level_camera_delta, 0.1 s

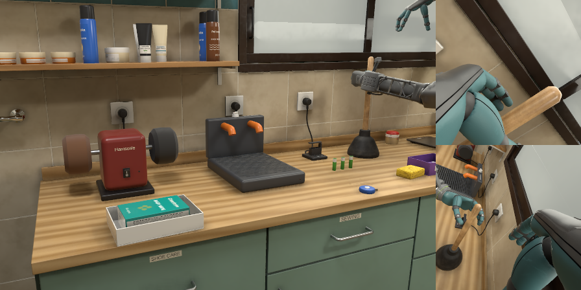R 857 -100 1738, 0 100 0, -100 0 9, 96, tips 15 -12 123, 21 106 124, 4 106 125, -13 107 122. L 648 98 1658, 72 1 69, 69 0 -72, 60, tips 15 -8 125, 21 -81 125, 4 -83 125, -12 -86 121. Base. Camera 450, 0 23 97, 100 1 0

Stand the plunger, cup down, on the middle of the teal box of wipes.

R500500500 L504501503500500500504t500501499i500496500m500498500r500500500 B500500500
